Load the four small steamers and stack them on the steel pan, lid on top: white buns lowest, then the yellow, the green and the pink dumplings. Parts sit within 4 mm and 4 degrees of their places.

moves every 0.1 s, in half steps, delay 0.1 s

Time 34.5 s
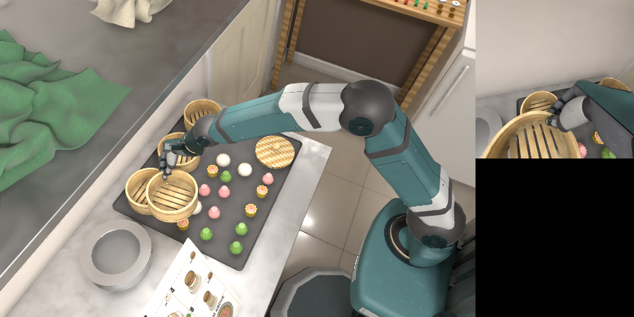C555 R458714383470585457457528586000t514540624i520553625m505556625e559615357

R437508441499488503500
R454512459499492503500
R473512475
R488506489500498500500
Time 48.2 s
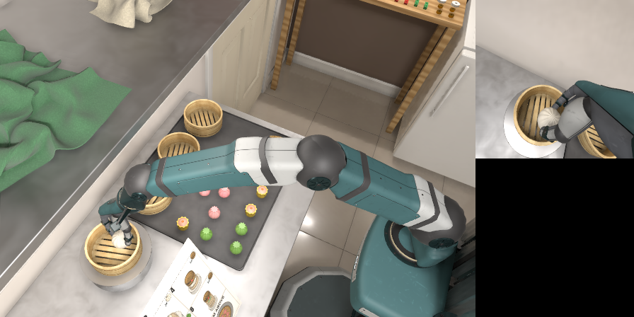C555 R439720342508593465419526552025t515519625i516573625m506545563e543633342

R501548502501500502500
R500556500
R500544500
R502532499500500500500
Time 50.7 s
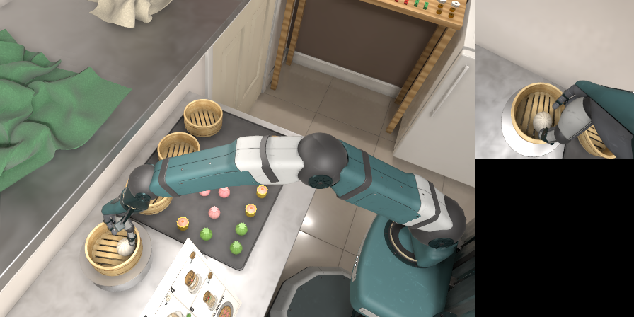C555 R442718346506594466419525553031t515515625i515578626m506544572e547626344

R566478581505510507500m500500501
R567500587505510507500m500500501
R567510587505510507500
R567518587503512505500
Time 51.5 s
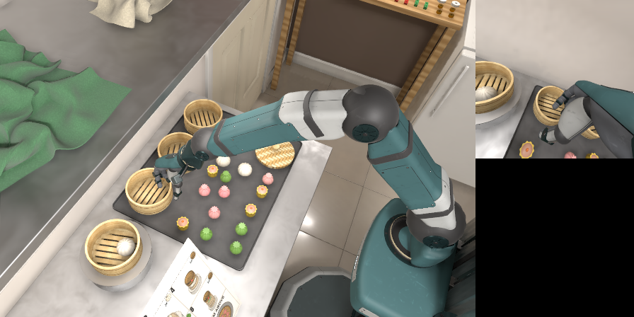C555 R468718380492596472426513566031t515515625i515578626m506544574e563611356

R568528584506514505500
R566530586506514505500
R566532586508514504500
R566534586508514504500
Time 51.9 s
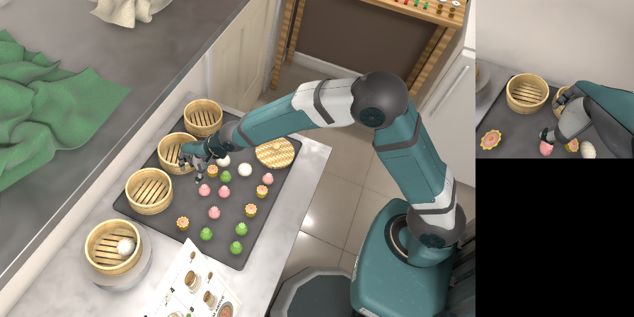C555 R482725397485596477433507574031t515515625i515578626m506544574e567610363

R568534584508514504500
R568536584508516504500
R566536581507516503500
R558536574504516502500
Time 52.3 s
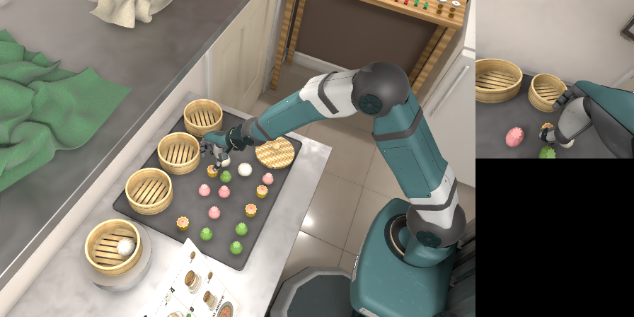C555 R495732414480597484442501581031t515515625i515578626m506544574e569612371

R551534564503514501500
R538530549503510501500
R527526532502506499500
R514516517500504500500
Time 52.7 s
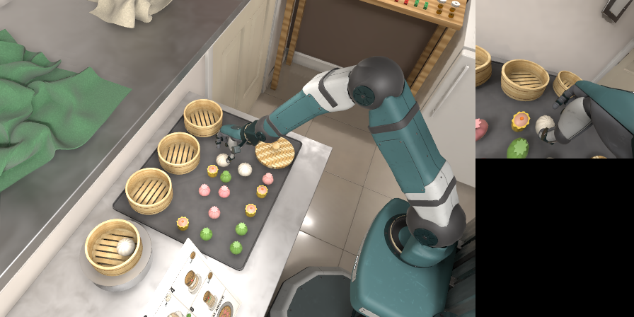C555 R504739426478597488449499586031t515515625i515578626m506544574e570616378

hold
hold
hold
Rt500496500i500505500
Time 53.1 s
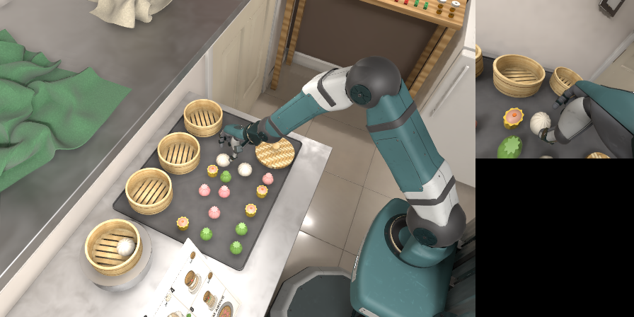C555 R505740427478597488450499587031t515515625i515578626m506544574e570617378

hold
hold
hold
R497504499
R492524496500498500500
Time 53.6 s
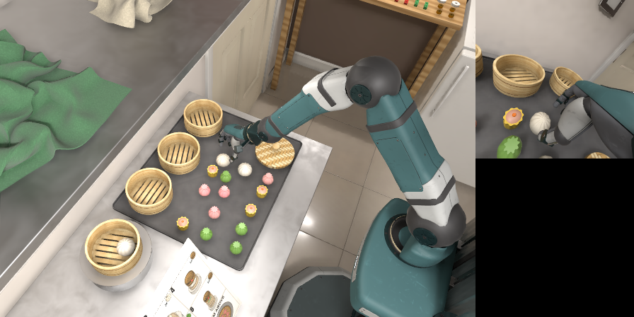C555 R505740427478597488450499587037t515511625i515583626m506544574e570617378

R484544491500496500500
R488548494
R496538498
R500522500
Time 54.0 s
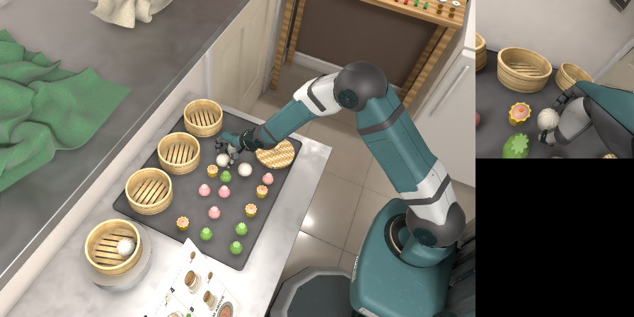C555 R503749426478597488448499586037t515511625i515583626m506544574e565623381

hold
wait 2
Rt500506500i500495500
hold
hold
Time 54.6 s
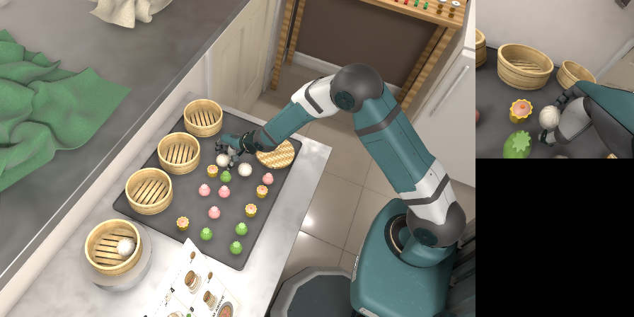C555 R503750426478597488448499586034t515513625i515581626m506544574e565624381

Rt500504500i500495500
Rt500504500i500495500
Rt500499500i500499500
Rt500504499i500496499
Rt501508499i501492499m500500497
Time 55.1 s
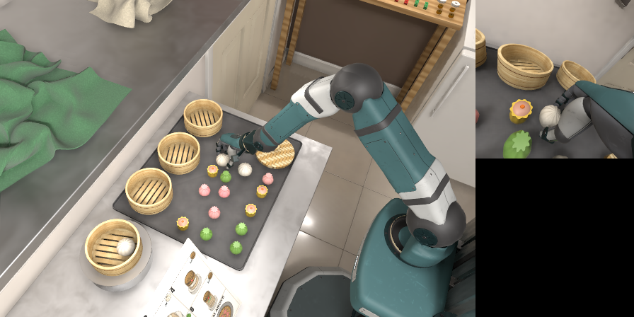C555 R503750426478597488448499586029t515516625i515577626m506544574e565624381

R500498500t501510499i501491499
R500484500t501510499i501491499m500500497
R500468500i501490499m500500497
R501444497m500500497
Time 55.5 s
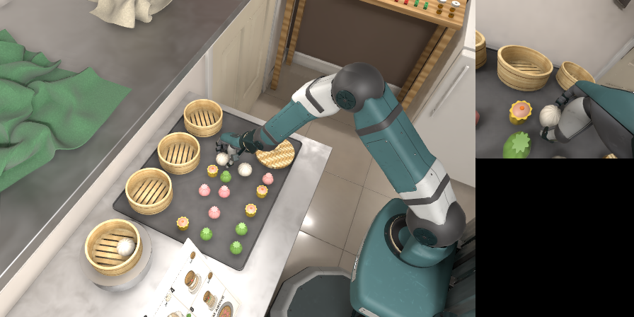C555 R503747426478597488448499586027t515518625i515576625m506544571e566621380

R494426492500498500500m500500497
R477418470500492500500
R456424447500486500500t500510498m500500497
R443440428500482500500
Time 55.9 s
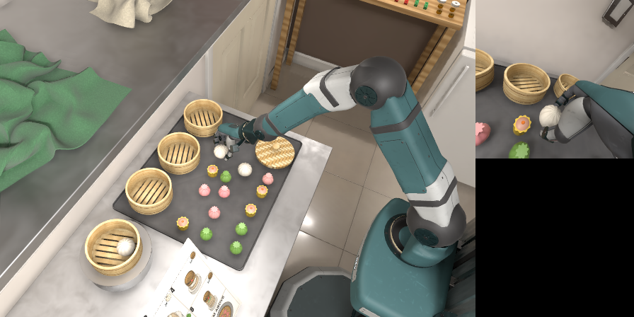C555 R498731420478597487444499583027t515518625i515575626m506544567e571612372

R433454417500480500500
R429466411500478500500m500500497
R425472409500478500500
R426476407500478500500
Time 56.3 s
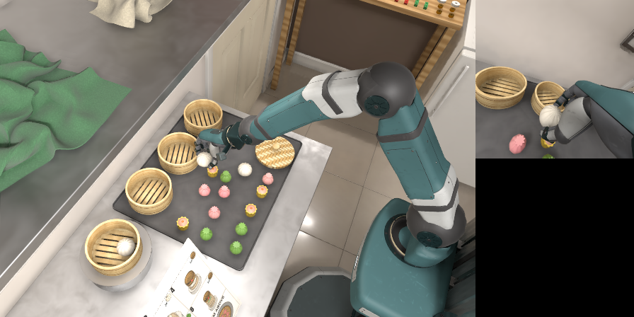C555 R484723403481597484432498573027t515518624i515576626m506544564e569609363

R426478407500478500500t501510499m500501499
R425482406500478500500
R425484406498480501500
R427484405498480501500
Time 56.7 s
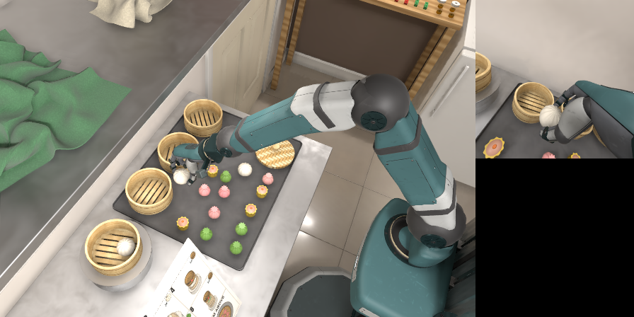C555 R469719384484597481421499562027t515518624i515576626m506545563e564610356

R427486405498480501500
R427486405500480500500
R427490405500482500500
R426490407498482501500
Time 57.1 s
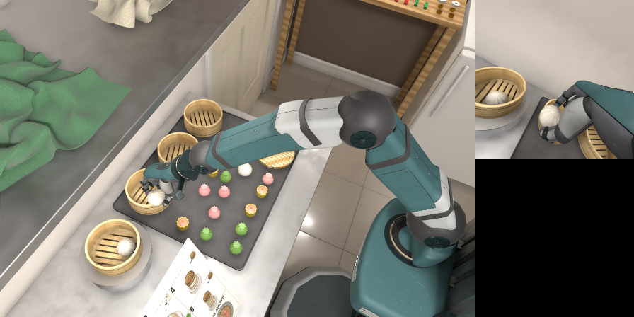C555 R454717365487597479414499550027t515518624i515576626m506545563e557615349

R428492406498484501500
R428496406498484501500
R428500406501484502500
R434508414501486502500
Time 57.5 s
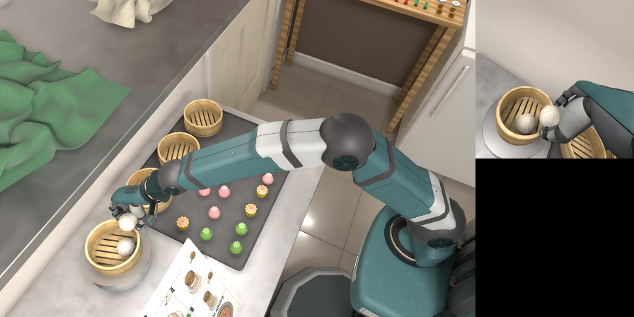C555 R439716346490597478408499539027t515518624i515576626m506545563e549623343

R443516425498488501500
R462524448498492501500
R477528470
R491518487
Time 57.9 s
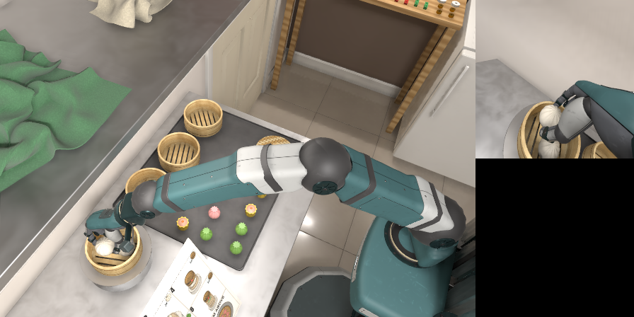C555 R430720335491597477406499534027t515518624i515576626m506545563e543632338

hold
hold
hold
R501526502
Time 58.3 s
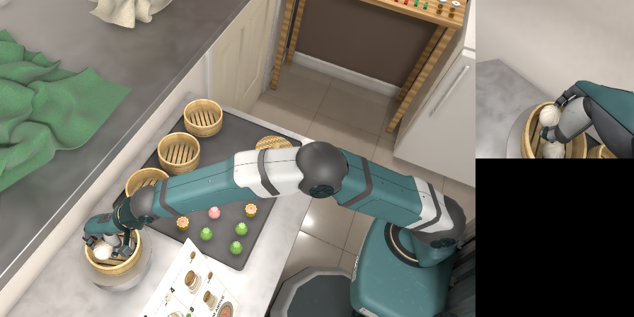C555 R430721334491597477406499534027t515518624i515576626m506545563e542632338

R503550501501498502500
R503556501
R500544500500500500500
R501532502
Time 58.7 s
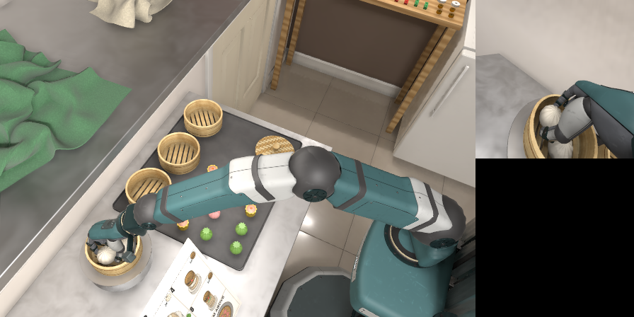C555 R430731334491597477406499533027t515518624i515576626m506545563e540637338

R500522500
R500512500
hold
hold
